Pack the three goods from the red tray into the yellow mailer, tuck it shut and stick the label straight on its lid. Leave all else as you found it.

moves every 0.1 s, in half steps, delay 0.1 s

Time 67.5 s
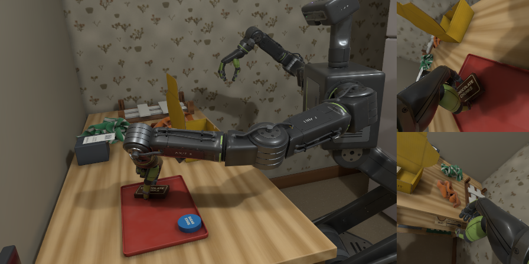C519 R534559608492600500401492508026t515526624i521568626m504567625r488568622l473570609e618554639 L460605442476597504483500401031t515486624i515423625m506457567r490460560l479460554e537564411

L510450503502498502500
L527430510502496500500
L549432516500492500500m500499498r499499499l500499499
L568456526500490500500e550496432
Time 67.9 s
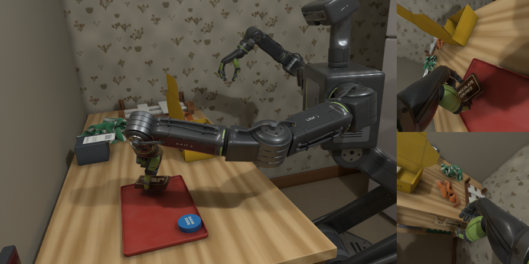C519 R534559608492600500401492508026t515526624i521568626m504567625r488568622l473570609e618554639 L464593444476597504485500401031t515486624i515423625m506457565r490459557l478459552e541561405

L584478533500488500500
L593484538502486500500m500499499r500498499
L599482540502484498500
L601482540502484498500
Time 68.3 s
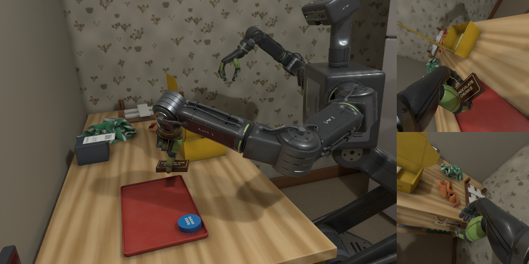C519 R534559608492600500401492508026t515526624i521568626m504567625r488568622l473570609e618554638 L482588451475597501495500400031t515486624i515423625m506455563r490458556l478458551e553562391

L599482540502484498500
L597482542502484498500
L592482550502484498500
L579484565502484500500e509482493
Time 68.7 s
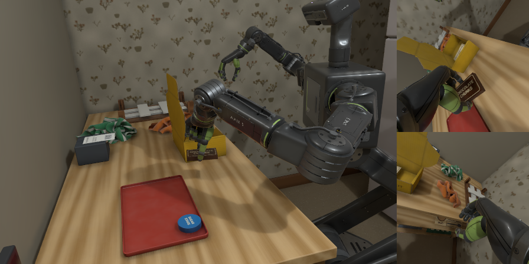C519 R534559608492600500401492508026t515526624i521568626m504567625r488568622l473570609e618554638 L500585459475597498506500400032t515486624i515423625m506455562r490457556l478458551e561561385

L560486579500484498500
L526488593500484498500
L498492602502484498500
L477496604502486498500
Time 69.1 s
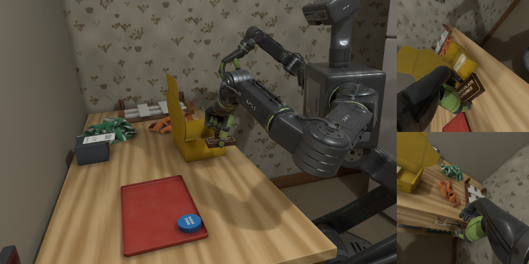C519 R534559608491600500401491508026t515526624i521568626m504567625r488568622l473570609e618554639 L513582478476597495520500402032t515486624i515423625m506455562r490457556l478458551e552558392

L467496602502488500500
L464496599502490500500
L464496597500490500500e442480590
L462496597500490500500
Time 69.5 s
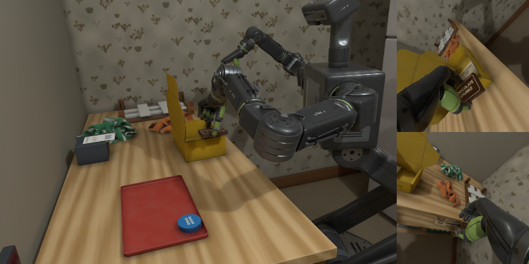C519 R534559608492600500401492508026t515526624i521568626m504567625r488568622l473570609e618554639 L506582500477597493528500404032t515486624i515423625m506455562r490457556l478458551e537555411

L458496595502490502500
L448500590502494502500
L448502572
L467502539
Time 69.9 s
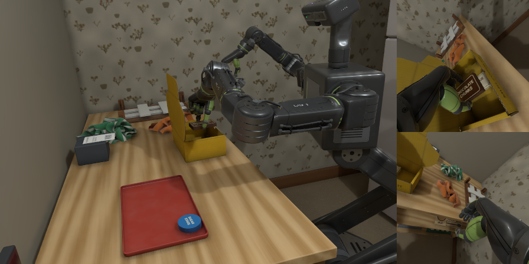C519 R534559609492600500401492508026t515526624i521568626m504567625r488568622l473570609e618555639 L498582518477597492534500406032t515486624i515423625m506455562r490457556l478458551e531553426

hold
hold
hold
hold
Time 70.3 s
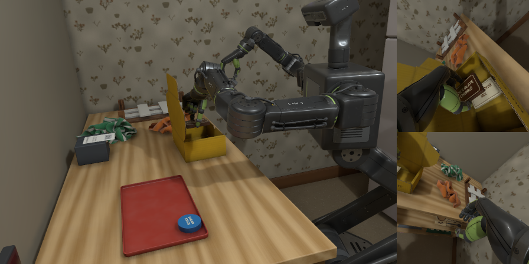C519 R534559608492600500401492508026t515526624i521568626m504567625r488568622l473570609e617555639 L493582523477597492534500406032t515486624i515423625m506455562r490457556l478458551e529553432

L500524496500498500500
L499552494
L499570494
L500570496
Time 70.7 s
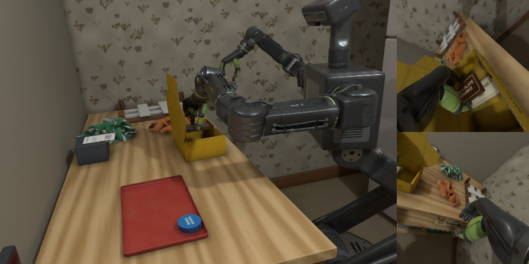C519 R534559609492600500401492508026t515526624i521568626m504567625r488568622l473570609e618555639 L493589522477597492534500406032t515486624i515423625m506455562r490457556l478458551e529559431

L502558498
L502538498
L502516498
L502504498
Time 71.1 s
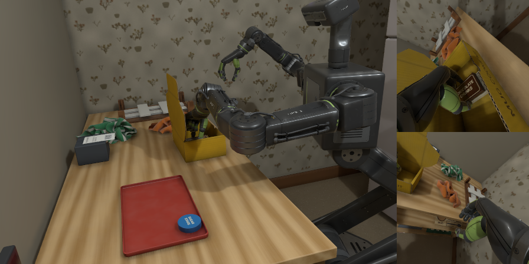C519 R534559608492600500401492508026t515526624i521568626m504567625r488568622l473570609e618555639 L493601522477597492534500406032t515486624i515423625m506455562r490457556l478458551e530564430

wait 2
L500500498t501488499i502512499
Lt501500500i500501500
Lt500502500i500498500
Lt500504500i500496500
